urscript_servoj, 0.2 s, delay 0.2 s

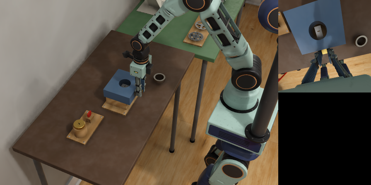R joints -16 29 -12 119 11 31 -7, 450 38 88, 2 -1 -100, 6 -100 1, 21. Torso joints 435. Base. Camera -105 1085 1299, 33 -61 -72, -88 -47 0
servoj([-0.2772, 0.5147, -0.2132, 2.0825, 0.1884, 0.5450, -0.1302])
rq_move(216)
set_torso([0.435])
set_base([0.000, 0.000, 0.0000])

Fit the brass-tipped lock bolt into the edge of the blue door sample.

servoj([-0.2769, 0.5144, -0.2129, 2.0831, 0.1886, 0.5438, -0.1310])
rq_move(194)
